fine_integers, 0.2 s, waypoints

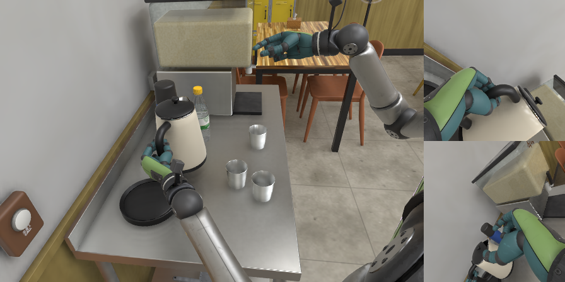R 583 -143 1257, 49 84 -22, 85 -52 -7, 31, tips 15 14 125, 15 76 125, 6 44 74, -10 40 66, -21 39 60. L 683 150 1049, 67 -74 9, -74 -67 -4, 0, tips 16 -42 122, 20 -53 124, 6 -44 123, -10 -44 55, -22 -42 51. Camera 85 456 1515, 63 -51 -58, -66 -75 -5
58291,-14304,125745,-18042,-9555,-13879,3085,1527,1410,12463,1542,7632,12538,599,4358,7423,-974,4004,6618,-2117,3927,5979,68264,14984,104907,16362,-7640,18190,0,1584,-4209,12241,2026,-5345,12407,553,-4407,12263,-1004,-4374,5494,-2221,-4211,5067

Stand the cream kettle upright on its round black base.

62020,-5259,125014,-17550,-12382,-12002,2093,1519,1944,12465,1546,7212,12540,702,4353,7418,-976,4003,6646,-2151,3915,5936,67761,20632,105112,16718,-6821,18888,0,1589,-7514,10440,2020,-3930,11694,457,-3503,11711,-990,-4349,5531,-2181,-4216,5078
